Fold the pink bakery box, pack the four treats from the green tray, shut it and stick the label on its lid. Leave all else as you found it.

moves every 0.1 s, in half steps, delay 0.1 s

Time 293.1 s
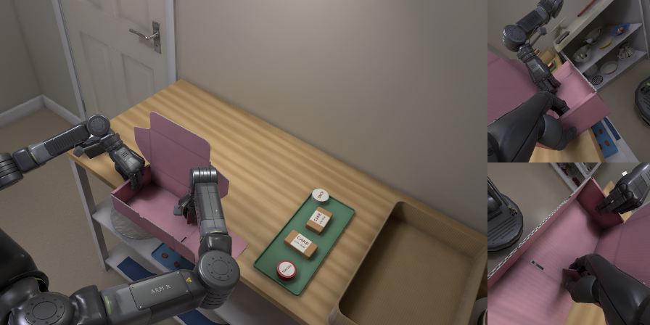C545 R481751437538592490426537556013t520561613i520580625m503598622r487609620l473602604e496693357 L425747465513599496419513557005t515465623i522445623m507445623r490456555l478458550e339719447

Rm504496504 L504484509496500508500t500501500i500499500m500499500r500500501
Rm504496504 L503460505500498510500t499502500i500499500m500499500r500500499
Rm503499503l499504498 L506432498503496510500t500503500i500499499m500499499r500500499
Rm502503503l498505497 L509420489505492511500t500503500i500498499m500498499
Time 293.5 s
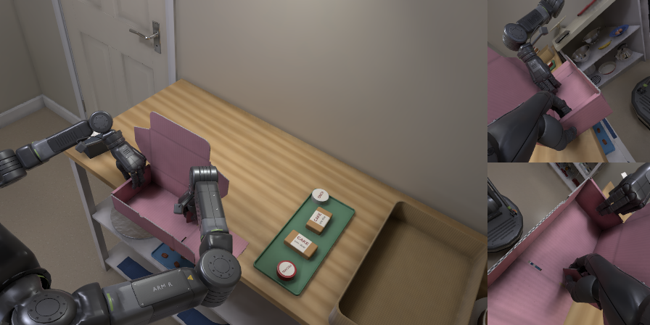C545 R481751438537592490425536556010t520561613i520580625m505594623r490605622l473602604e496693357 L425742467507600495418509557009t515466623i523442624m507442624r490456555l478458551e341716450

L538438473506488513500t500509500i500489500m500488500r500502504l500501503
L568468457506486513500t500514501i500484501m500483501r500501503
Rm499509501l499501500 L586506452506484513500i501486502m499485502r500502507l501502506
Rm498512500l499502499 L579534456505486511500i501492501r500501503l501501503
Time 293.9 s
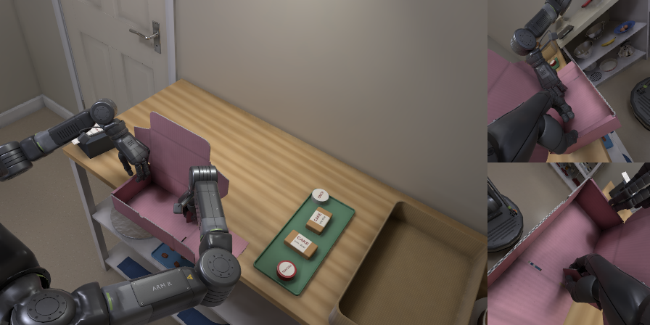C545 R481751438538592490426536556011t520561613i520580625m505595623r489605622l473604602e496693357 L433732461500600500414500550033t515477624i523430624m507429624r490458558l478459553e350712451

Rm497514499l498502499 L552564473505490507500t500503501r500503504
Rm498514499 L524580488i500498500r500502503l500500502
Rl500499500 L504592499r500501503
Rm500510500l501498501 L501590502
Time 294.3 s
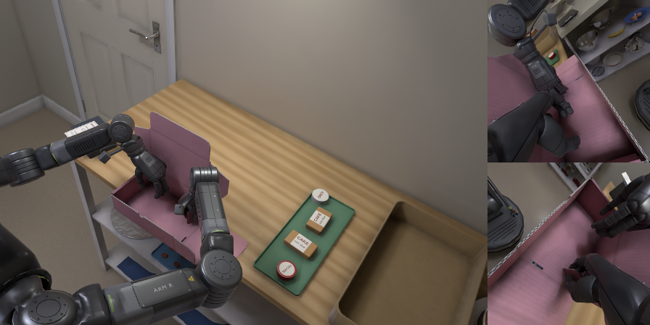C545 R481751437537592490425536556013t520562613i520580625m503599622r488609620l471606601e496693356 L441745456495600502411495545043t514482625i524424625m506424625r490461563l478460557e353717447

L502576503r500499502l501500502
L502554503
L500532503
L498530504501500504500m500497501
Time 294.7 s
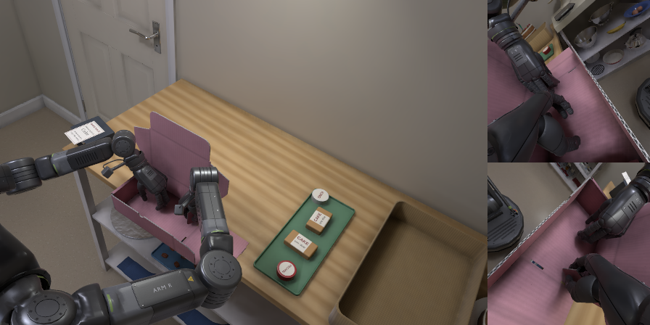C545 R481751437538592490426537556013t520562613i520580625m503599622r487610620l472604602e496693356 L442755456498600502411497545041t514482625i524427624m506427624r490460566l479461559e353720444

Lt501500500i500496502
Lm501495502
Li500494502
R507528493t500505497i500497500m501501502r500498501 Lm501494502
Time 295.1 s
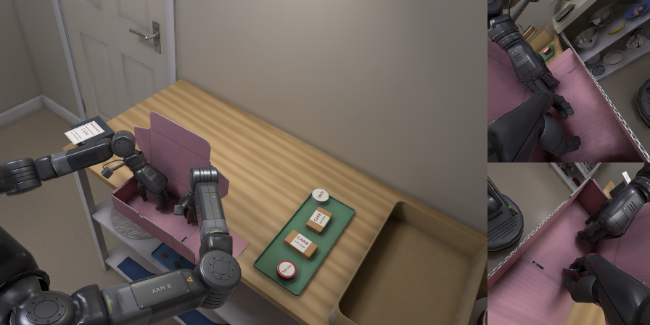C545 R481751437538592490426537556013t520562613i520580625m503599622r488610620l472604602e496693356 L442755456498600501411498545041t515483625i524428624m506426625r490460566l479460559e353720444

R507516493t499500500i500499500m500500501r499500500 Lt500500499i499492502
R507504493t500499500i500501500m500501500r500501500 Lm500494502
R507496495t500499500i500502500m500502500 Li499491502m500493502
R505486497t500498500i500503500m501503500e500480510 Li499491502
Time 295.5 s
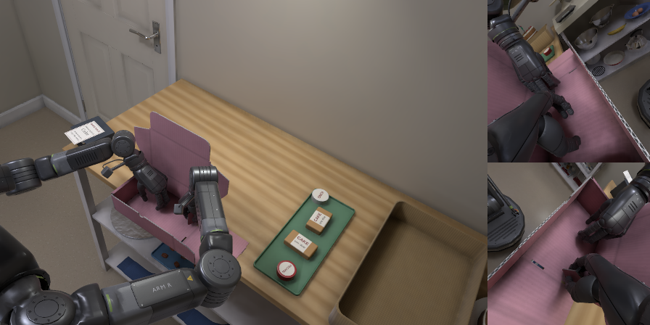C545 R482751437539591487426539555016t520560614i520581625m503600622r486612620l472604602e496692357 L442755456499600501411498546041t515483624i524427625m506426625r490460566l479460559e353720444

R503476500t500498500i500503500m500503500r501498501 Li499490502m500493502
R499454496500502507500t500498500m500501500 Lt500500501i498489502m500493502
R494430485507504527500i501500500m500498500 Lm501493502
R492414464512508541500i500498500m500497500 Li498488501
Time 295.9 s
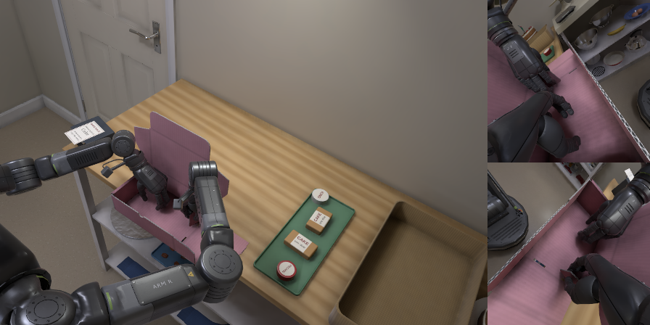C545 R481744435537592486426538555021t520557615i520584625m503602622r487610621l472604602e498689355 L442754456499600501411499546042t515483624i524427625m506424625r490460566l479460559e352720444

R491414445514514547500i500496500m500496500r500499500l500499500 Li498488501
R490436416515522538500t498483506i500496500m501494501r500496500l500498501 Li498488501
R489468388516534526500t497470509i501495500m501492502r500494501e542502345 Li499489501
R487492364514542517500t496466509m501492503r500493501l500496502e533496318 Lm500494501
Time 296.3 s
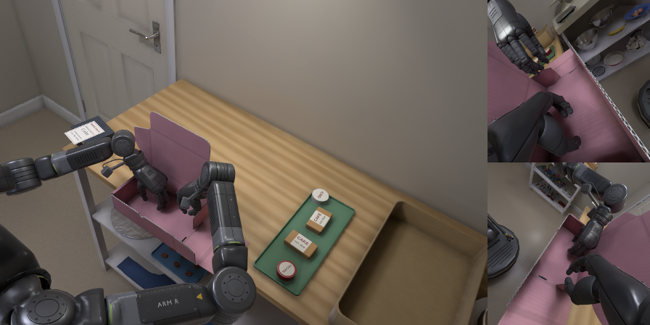C545 R478730423510599494426512566024t519550618i520580625m503597622r487608621l472603603e506689333 L443754456499600501411499546045t515483625i523422626m507424625r490460566l479460559e352720444

R486500356513546515500t497475504m500493502r500494501l500496502e514484306 Li499493500
R487500357515548514500t498485501m500494501r500495500l500496502e493468304 Li499494500m499494501
R486502356514548512500t499492500m500494500r500495500l500497502e474442300 Li499495500
R487502389510536510500m500495500r500495500l500497502 Li500496501m499496502
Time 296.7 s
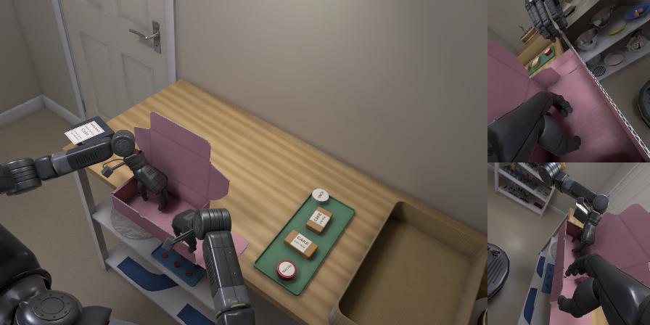C545 R475729395501600503450498586049t515519624i521578625m504588625r487600622l472598605e506683295 L443754456499600501411499546047t515483625i523421625m506422625r490460566l479460559e352720444

R492502440m500495500r500495500l500496502 Lt500496499i501499500m500500501
R498500487m500495500r500496500 Lt501491499i501503500m500503500r500500498l500500499
R502502506498500501500m500495500r500496500l500497501 Lt501489498i501505500m500505499r500500497l500500497
R502500506m500495500r500496500l500497501 L491530504t500503500i501502501m500500501r500500501l500500501
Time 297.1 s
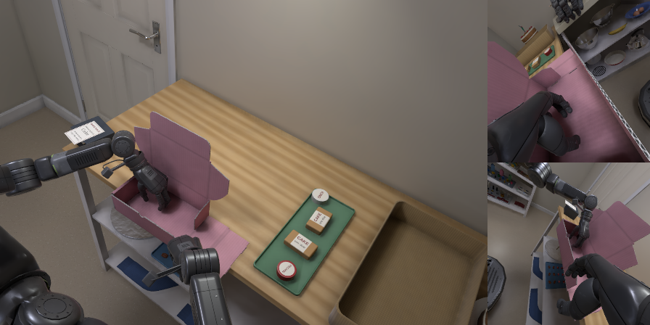C545 R473729383498600507461493592048t515517624i521578625m504582625r487594621l472594607e503678284 L443755456499600501411499545041t515479624i523422625m506424625r490460565l479460559e353720444

Rr500495500l500497501 Lt500506500r500500502
Rr500495500l500496501 Lt499508501i500501501m500497501l500500502
Rr500495500l500496501 Lm500497501
R499500506r500496500l500496501 Lm500497501
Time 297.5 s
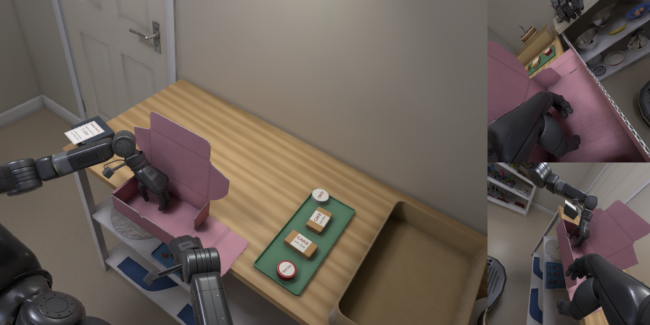C545 R473729383497600507461493592046t515516624i521578625m504578625r488589621l473590609e503678284 L443755456499600501411499545044t515483624i524423625m506426625r490460566l478461560e353721444

R497500507r500496500l500496500 Li501502501m500496501
Rr500496500l500496500 Lt500499500
Rr500495500l500496500
Rr500495500l500496500 Li500503501
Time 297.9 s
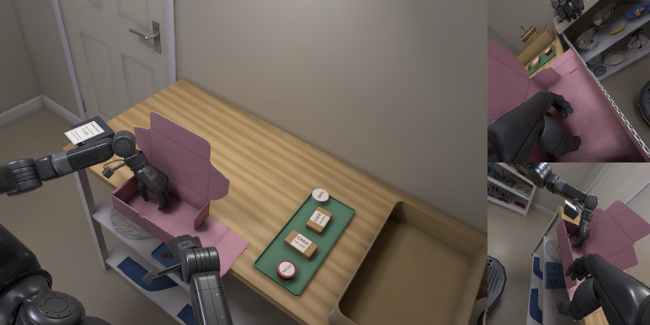C545 R473729384497600507461493592046t515516624i521578625m504578625r488584621l473585609e503678285 L443755456499600501411499545044t515483624i524423625m506424625r490460566l478461559e352721444

Rr500496500l500496500 Lt501500500
Rr500497500 Lt500501500m500497501
Rt500497501i500504501m500502501r500498500 Li500504501
Rt500489502i501512502m501508502r500489498l500494500 Lm500497501
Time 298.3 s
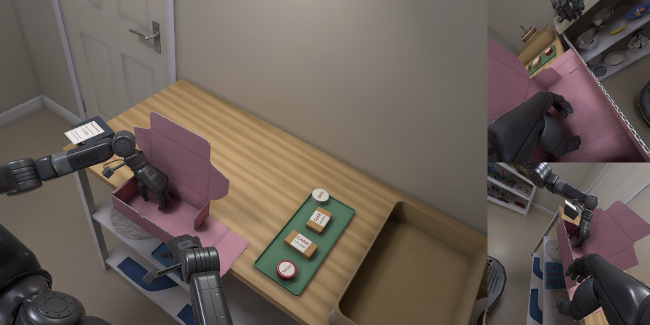C545 R473729384497600507461493592047t515516624i521578625m504578625r488578621l473580609e503678285 L443754456499600501411499545045t515483624i524423625m506424625r490460566l478461559e352721444

Rt500480501i502518502m501518502r501467478l503476494
Rt500476498i502523498m502524500r502463458l506460473
Rt500482497m502521498r504475453l506466457
Rr502493467l503485459
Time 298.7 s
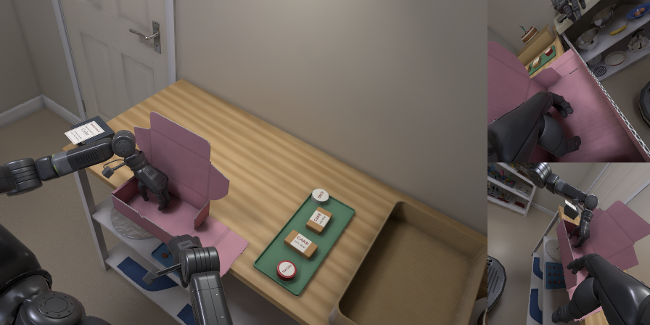C545 R473729384497600507461493592095t515492624i523602626m506602626r490540582l478540584e503678285 L443754456500600501411499545045t515483624i524423626m506423625r490460566l478461559e352721444

Rr500500485l500498477
Rm500501500l501500494 Li500504501
Rr500500498l501500497 Lm501498501
R499506506t500507501i500497500m500494500 Lt500499500i500504500m501499501
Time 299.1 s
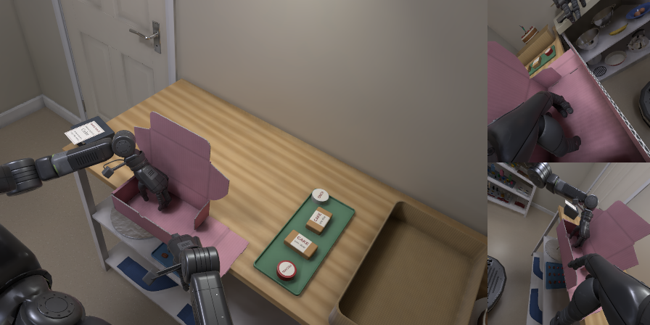C545 R473729384497600507461493592096t515488623i523603625m506606625r490540567l479538561e503678285 L443754456500600501411499545045t515483624i524424626m506422626r490460566l478461559e352721444

R499520508i500496500r500500499
R496534512500502500500i501497500m500495500
R498540514i501502498m500497500
R496542512500504500500i501504498 Lm500500501
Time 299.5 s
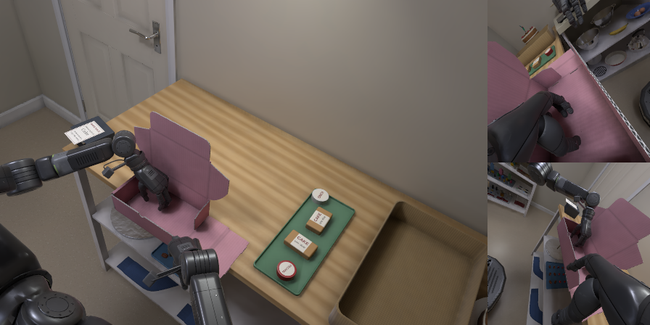C545 R472735385497600507462493592087t515495624i523595627m506600625r490540566l479539559e503680286 L443754456500600501411499545044t515482624i524424626m507423626r490460566l478461559e352721444

R496542512i500504498
R495542513i500507497
R496540512500502500500
R496536512
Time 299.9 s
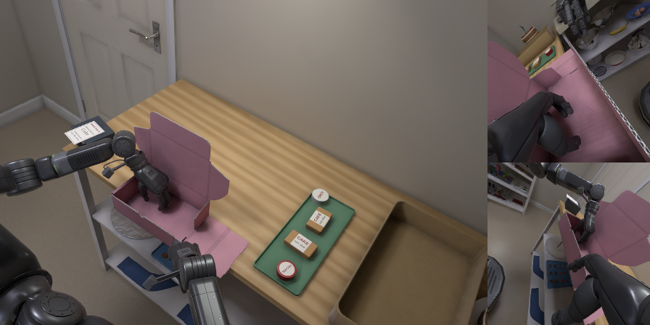C545 R472743387497600507463493593088t515495624i523597627m506599625r490540566l479539559e504684289 L443754456500600501411499545044t515482624i524424626m507423626r490460566l478461559e352721444

R499520508500502500500i501505498 Li500503500m500501500
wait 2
Li500503500
R501498504t500504500m500498500
R522500514500504500500t500507500i500502498m500494500
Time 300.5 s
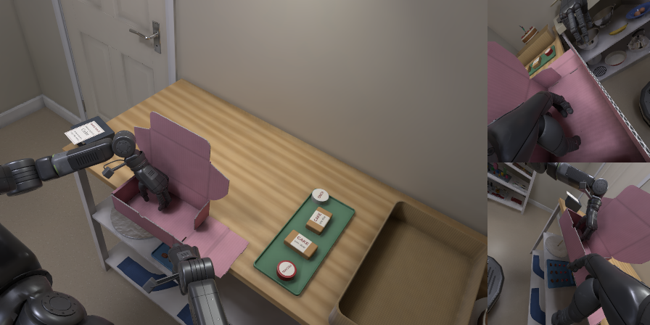C545 R471746388497600507464493593088t515495624i524598627m506599625r490540566l479539559e504686290 L443755456500600501411499545044t515482624i524424625m507423625r490460566l478461559e352721444

R547502528503510500500
R554504542506524501500t500507500m500494500 Lm499502501
R541504552507536503500t500507500i500503498m500495500
R517504566508548501500t500507500m500495500 Lt500501500
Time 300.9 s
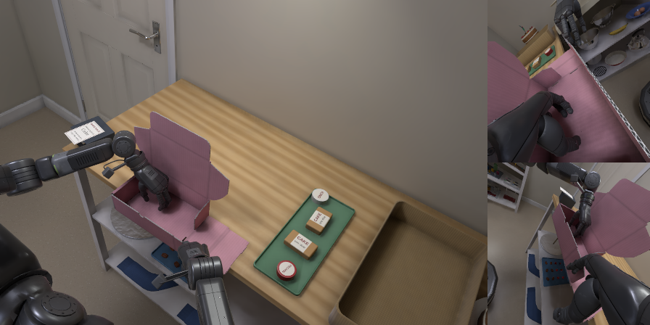C545 R479746393498600510474490596075t515503624i523596627m507592625r490540566l479539559e504687292 L443755456500600501411499545044t515482624i524424625m506423625r490460566l478461559e352721444

R496500584510556500500t500506500i500508497m500495500
R467498592509564499500t500505500m500495500
R444496591507568500500t500505500m500495500
R428494575504566499500t500504500m500495500 Li500502500
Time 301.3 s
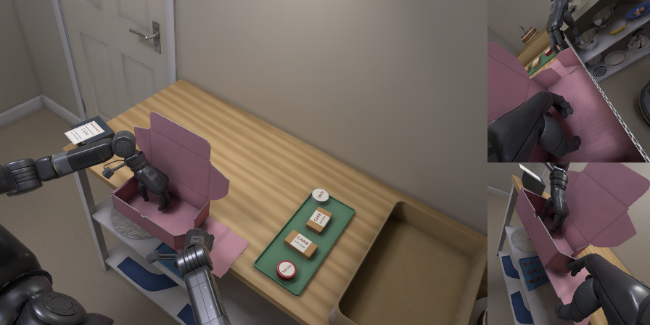C545 R478747408502599515511485598065t515511624i523597627m507585625r490540566l479539559e502703307 L443755456500600501411499545044t515483624i523424625m506423625r490460566l478461559e352721444

R426492558503560498500t500504500m500495500
R442488539502542499500t500504500m500495500 Lm500502501
R464484525500522500500m500495500e478524562 Lt500499500
R482482520499508498500t500503500m500495500 Li501502501
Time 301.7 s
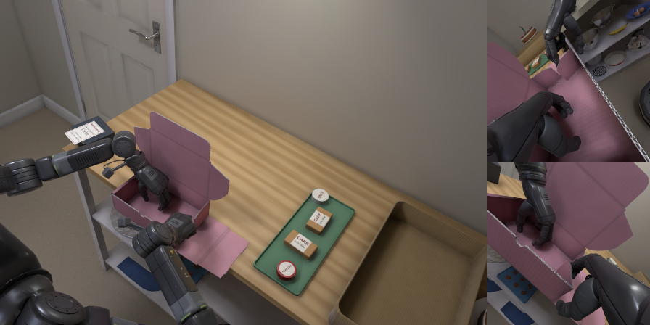C545 R466745418507598516544482588059t515515624i523599626m507579625r490540566l479539559e495716325 L443755456500600501411499545044t515483624i523424625m506423625r490460566l478461559e353721444

R487482519499504498500m500495500
R484488516497502500500t500502500m500495500
R482496513496502501500t500502500m500495500
R480502509495500503500t500498500m500495500
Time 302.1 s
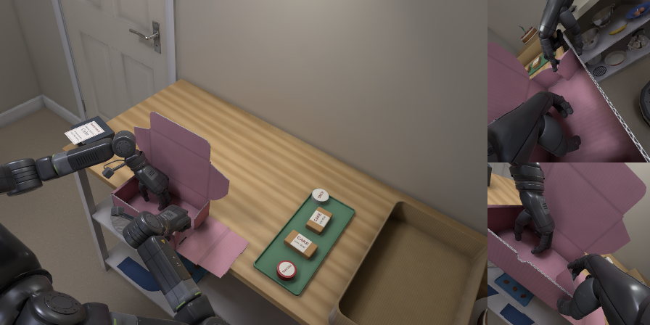C545 R463742421508599515547483587054t515517624i523599626m506573625r490540566l479539559e494716331 L444754456500600501411499545043t515482624i524425625m506424625r490460566l478461559e353721444

R480502507495500503500m500495500 Li500501500
R482502506495500503500t500499500i501504499m500499500 Lm500502500
R483502504494500502500t501506500i501501500m500499499r500500499l500500499
R485502503494500502500t501512499i500498501m500497499r500500497l500500497
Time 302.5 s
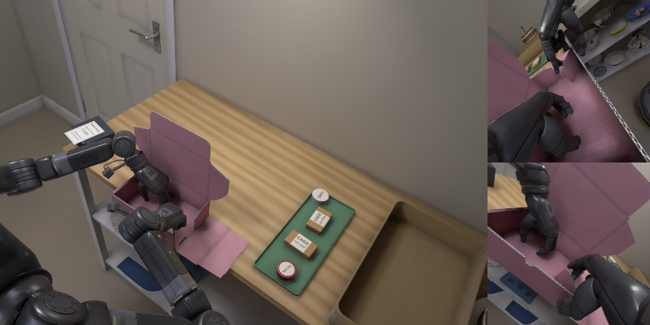C545 R460742422506599512548487587054t515516624i523601626m506570625r490540566l479539559e492717335 L443755456500600501411499545043t515482624i524424625m506423625r490460566l478461559e353721444

R485502503t501514498i500495501m500495498 Lt500501500
R487502502497500502500r500500497l501500497 Li500501501
R487502502495500503500t500508499i500495501m500494499r500500497l501501497 Lm500503501
R488502501t500505499i500495500m500494499r500500497
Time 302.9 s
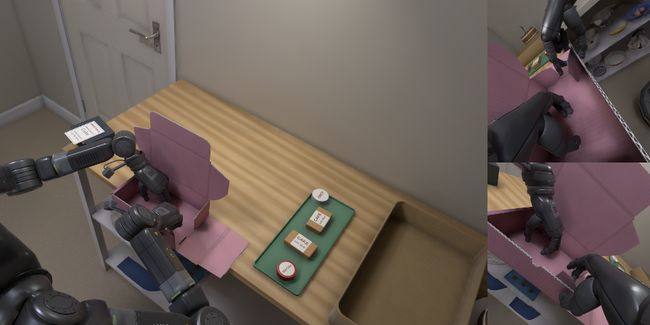C545 R457743422505599509548490587036t516530622i523596627m506566623r490540563l479539556e491718337 L443755456500600501411499545044t515482624i524424625m506423625r490460566l478461559e353721444

R488500501t500504499r500500497l500500498
R492502499t500504499i500497499m500496499r500500497l500500498
R492500499i500498500m500496500l500500498
R492502499t500503500i500498500r500501498l500501498 Lm500503500
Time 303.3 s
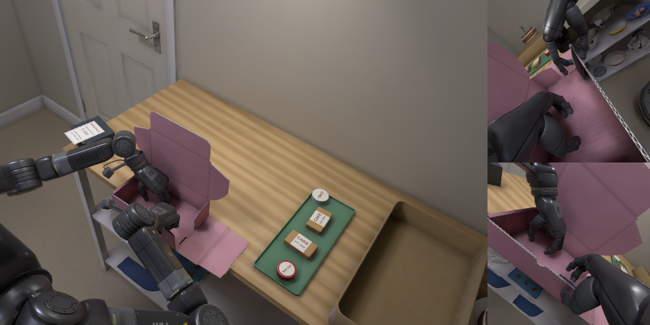C545 R455743421504600508548491587026t516535622i523591627m506561623r491540559l479540553e491718337 L443754456500600501411499545044t515483624i524424625m506423625r490460566l478461559e353721444

R492500499t500503500i500497500m500496500 Li500500501
Rr499501498l500501499
R496500501t500503499i500497499m500495499r499501499l500501499
Rt500503499
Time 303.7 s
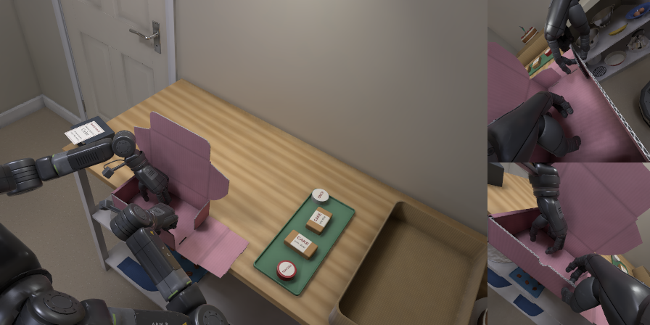C545 R454743421504600508548491587020t516538622i523587627m506559624r490541557l479541552e490718338 L443754456500600501411499545043t515483624i524424626m506425625r490460566l478461559e353721444

R500500503i500498499m500494498r500502499 L500500503500500500500
Rt500504499i500498500m499493498
Ri500498500 Li500501500m500499500
Rt500506499i500498500 Li500500499m500498500
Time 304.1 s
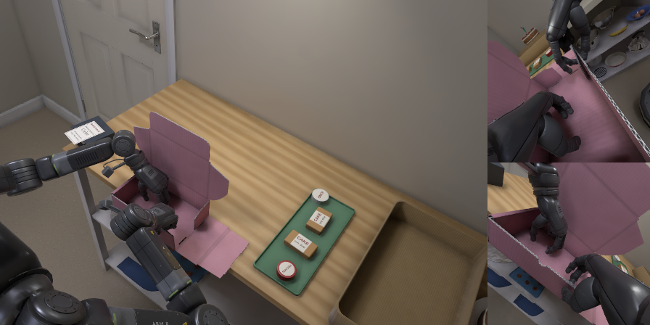C545 R454743421504600508548491587018t516538622i523585626m506557624r490542556l478541551e490718338 L444754456501600500411501545043t515483624i524425626m506426625r490460566l478461559e352721444

Ri500498500 Li500499499
R499502496t501507498m500494498
R501504494t501508498i500498500m500493498 Lm500499500
R500504493m500492498 Lm500498500
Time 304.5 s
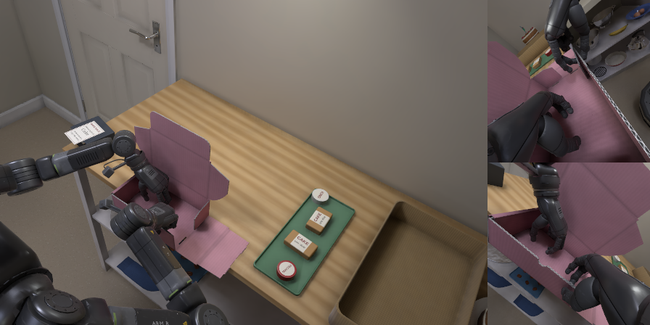C545 R454743421504600508548491587016t516539622i523582626m506558625r490543556l478541551e490718337 L444754456500600500411500545044t515483624i524424625m506425625r490460566l478461559e353721444

R501504494t500507498i500498500 Li499500500
Rt499508498i500498500m500490497
hold
Rt499509497i500498499
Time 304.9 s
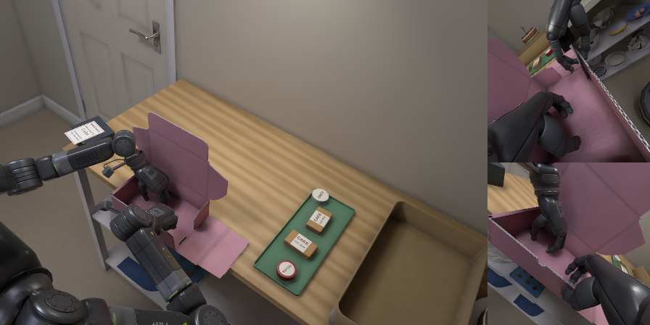C545 R454743421504600508548491587015t516539623i523580626m506557626r490543556l478541551e490718337 L443754456500600501411500546044t515483624i524424625m506425624r490460566l478461559e353721444

Rt500507497m499492497 Lm500498501
R503500500502498499500t500503499i500501500m500497499
R504494502503492498500t500499500m500501500 Lm500497502
R502484503505486497500t500499500i500503501m500502500
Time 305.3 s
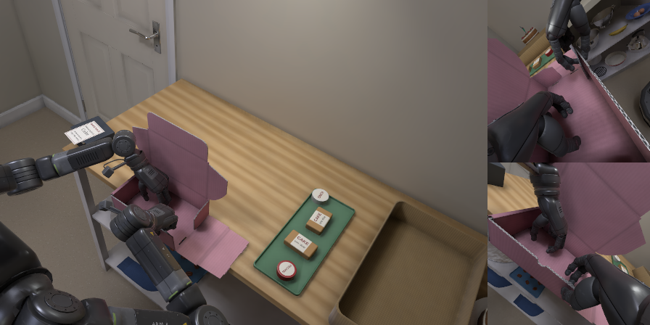C545 R454743421504600509547490588015t517538623i523580625m506557626r490543556l478541551e491718336 L443754456500600501411500546044t515483624i523424625m506425625r490460566l478461559e353721444

R501472502507482495500t500498500i500503500m500502500
R501458502506472498500t500498500i500503500m500502499
R515450497500464503500t499492500i500506500m500507499r500499501l500499501 Lm499498501
R554462479494462516500t499482501i500508500m500518499r500497503l501498503
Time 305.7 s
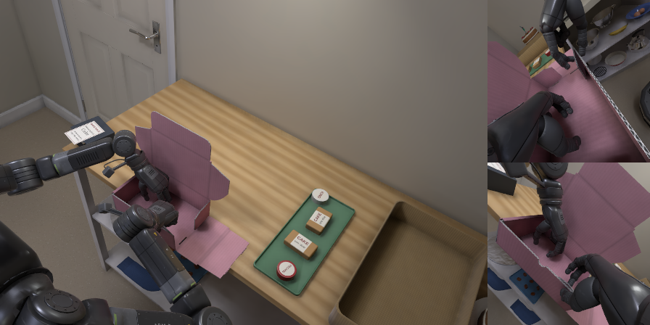C545 R455737422504599513532487594022t517534623i523583626m506561626r490543556l478541551e495713333 L444754456500600501411500545045t515483624i523424625m506423626r490460566l478461559e353721444

R597478461489466530500t499483501i500505500r500498506l500498505
R626490445489468540500t499489501i500501500m500510500 Lm500499500
R631494439493472542500i500497500m500502500r500500503
R624510429502484545500i500496500m500499500r500500502l501500502
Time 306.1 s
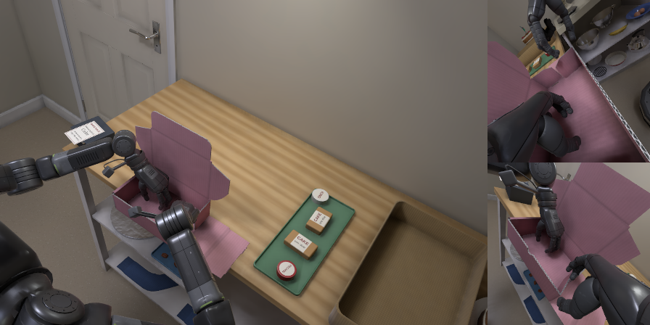C545 R473734414483598505511497599050t515518624i523589626m507577625r490540562l478539556e504700311 L444754456500600501411500545045t515483624i523424625m506423625r490460566l478461559e353721444

R613530417509496547500i500496500r500500502
R602548408516508547500i501496500r500500502l501500502 Li501500500m501499500
R598556403519514548500i501495500r500500502l500500502
R592564405521518547500i500495500r500500502
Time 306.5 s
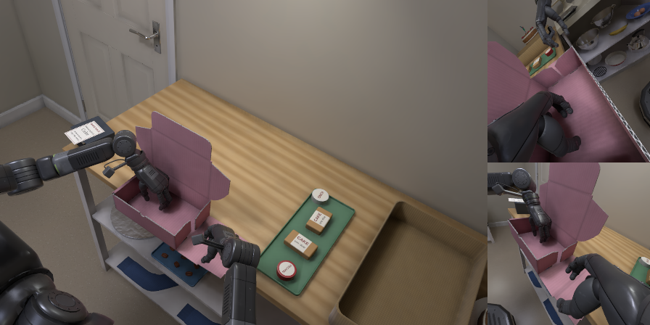C545 R494740397454588511511493599048t515517625i524584626m507576625r490540564l479539558e501695290 L444754456500600501411500545045t515483624i524424625m506423625r490460566l478461559e353721444

R581568413521516544500i500495500l500500502 Lm500500501
R548580439519516531500i500496500r500500501 Lm500500501
R512588472517516517500i500496500e471554491
R483592497515514507500e470558499
